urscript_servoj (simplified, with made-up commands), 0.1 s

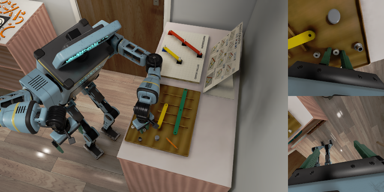R joints 19 125 30 118 126 -86 40, 394 -338 236, 0 0 -100, 0 -100 0, 110. L joints 117 9 -89 78 -95 89 54, 545 -2 18, 0 0 -100, -26 -97 0, 30. Torso joints 346. Base. Camera 994 -493 1239, -39 45 -80, 78 62 -4
right: servoj([0.3306, 2.1737, 0.5264, 2.0660, 2.2052, -1.4996, 0.6999])
right: rq_move(0)
left: servoj([2.0411, 0.1547, -1.5542, 1.3602, -1.6495, 1.5615, 0.9462])
left: rq_move(185)
set_torso([0.346])
set_base([0.000, 0.000, 0.0000])

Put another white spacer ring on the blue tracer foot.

left: servoj([2.0385, 0.1581, -1.5503, 1.3597, -1.6455, 1.5588, 0.9419])
left: rq_move(222)
set_base([0.000, 0.000, -0.0004])
